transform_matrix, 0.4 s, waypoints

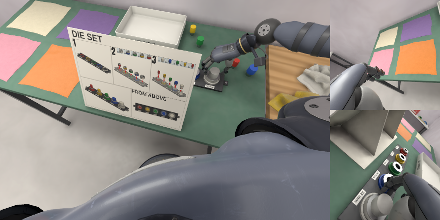R 421 -362 60, 0 0 -100, 48 88 0, 58, tips 15 10 124, 24 83 125, 6 83 125, -10 40 63, -21 39 57. L 454 435 333, 0 0 -100, -100 0 0, 96, tips 15 12 123, 21 -106 124, 4 -106 125, -13 -107 122, -28 -104 102. Base. Head -20 66. Camera 106 -20 575, 38 -14 -91, -34 -94 0
right matrix: -0.876 0.482 0.000 0.421 0.482 0.876 -0.001 -0.362 -0.001 0.000 -1.000 0.060; gripper: 0.058; thumb: 0.015 0.010 0.124; index: 0.024 0.083 0.125; middle: 0.006 0.083 0.125; ring: -0.010 0.040 0.063; little: -0.021 0.039 0.057
left matrix: -0.001 -1.000 -0.001 0.454 -1.000 0.001 0.003 0.435 -0.003 0.001 -1.000 0.333; gripper: 0.096; thumb: 0.015 0.012 0.123; index: 0.021 -0.106 0.124; middle: 0.004 -0.106 0.125; ring: -0.013 -0.107 0.122; little: -0.028 -0.104 0.102
base: 0.000 0.000 0.000
head: -0.347 1.150

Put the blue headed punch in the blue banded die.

right matrix: -0.876 0.481 0.000 0.421 0.481 0.876 -0.001 -0.362 0.000 0.000 -1.000 0.061; thumb: 0.015 0.009 0.124; ring: -0.010 0.040 0.065; little: -0.021 0.039 0.060
